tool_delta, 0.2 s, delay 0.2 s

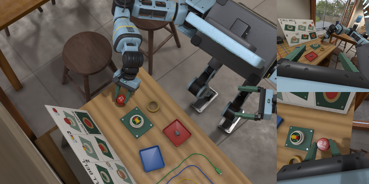R -85 1625 743, -26 86 -45, -88 -1 48, 39. L 380 1427 636, -96 20 21, 23 10 97, 110. Base. Camera 2481, -1 90 43, 100 1 0

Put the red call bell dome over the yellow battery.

R542432493500500500488 L500500500 B500500500
